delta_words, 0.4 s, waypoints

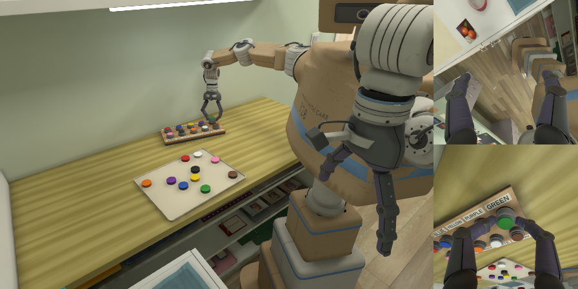R -42 611 1269, -3 98 -17, 98 0 -18, 31, tips 0 -25 145, 0 23 146. L 193 291 292, 0 100 0, -17 0 98, 126, tips 0 75 146, 0 -74 147. Base. Camera 661, -2 52 85, 100 3 0

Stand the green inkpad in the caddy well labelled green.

R left 1 down 1 tipaway 0 close 15t500517494i500475491 L right 0 tipaway 0 B500500500
